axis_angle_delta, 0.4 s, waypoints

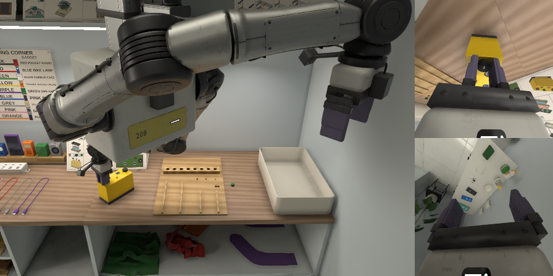R 577 33 723, 0 0 -100, 0 100 0, 94. L -376 17 119, 0 0 -100, -100 0 0, 25. Base. Camera 735 -486 944, -60 64 -47, 72 69 2

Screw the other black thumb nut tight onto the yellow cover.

right position: 0.0 0.0 0.0
left position: 0.1 0.0 -0.1; rotation: 0.05 -0.05 1.00 0.2; gripper: 4.0
base: 0.0 0.0 0.0
